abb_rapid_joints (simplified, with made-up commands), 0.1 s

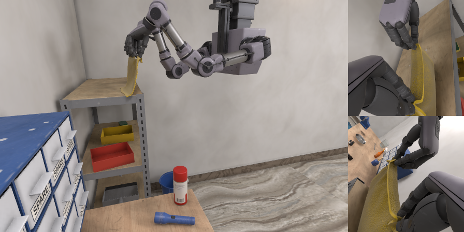R joints 63 -11 99 24 -112 -43, 633 -115 1485, 44 0 -90, 42 88 21, 1, tips 14 35 125, 21 52 125, 5 51 127, -11 47 122, -28 48 110. L joints 72 -4 69 -149 107 135, 636 33 1484, 20 0 -98, -44 89 -9, 0, tips 14 -37 126, 21 -52 126, 5 -53 126, -11 -47 122, -28 -48 109. Torso joints 680. Base. Camera 904 989 1492, -40 -86 -31, -90 43 -2
T_ROB_R: MoveAbsJ [62.7,-10.7,98.5,23.7,-112.4,-43.4], v10, fine, tool0;
T_ROB_R: g_MoveTo 1.2;
T_ROB_R: Set_thumb [13.8,35.1,125.4];
T_ROB_R: Set_index [20.8,51.8,125.4];
T_ROB_R: Set_middle [5.0,50.6,126.8];
T_ROB_R: Set_ring [-10.8,47.1,121.9];
T_ROB_R: Set_little [-28.3,48.0,109.6];
T_ROB_L: MoveAbsJ [72.0,-4.4,68.9,-149.2,106.5,135.3], v10, fine, tool0;
T_ROB_L: g_MoveTo 0.0;
T_ROB_L: Set_thumb [13.6,-37.3,125.5];
T_ROB_L: Set_index [20.8,-51.5,126.0];
T_ROB_L: Set_middle [5.0,-52.6,126.2];
T_ROB_L: Set_ring [-10.7,-46.9,122.0];
T_ROB_L: Set_little [-28.4,-48.5,109.1];
Set_torso [680.3];
Set_base [0.0,0.0,0.0];

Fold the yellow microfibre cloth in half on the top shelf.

T_ROB_R: MoveAbsJ [63.8,-16.0,101.2,17.5,-111.5,-46.1], v300, fine, tool0;
T_ROB_R: g_MoveTo 0.0;
T_ROB_R: Set_thumb [16.9,55.2,118.7];
T_ROB_R: Set_index [20.3,44.2,122.2];
T_ROB_R: Set_middle [5.0,43.2,123.6];
T_ROB_R: Set_ring [-10.3,47.1,121.9];
T_ROB_L: MoveAbsJ [74.0,-1.6,72.0,-146.7,109.2,136.5], v300, fine, tool0;
T_ROB_L: g_MoveTo 0.5;
T_ROB_L: Set_thumb [16.9,-57.1,118.7];
T_ROB_L: Set_index [19.8,-41.0,122.0];
T_ROB_L: Set_middle [5.0,-46.3,123.2];
T_ROB_L: Set_ring [-11.2,-46.8,122.0];
T_ROB_L: Set_little [-28.8,-48.3,108.8];
Set_base [0.1,0.2,0.0];
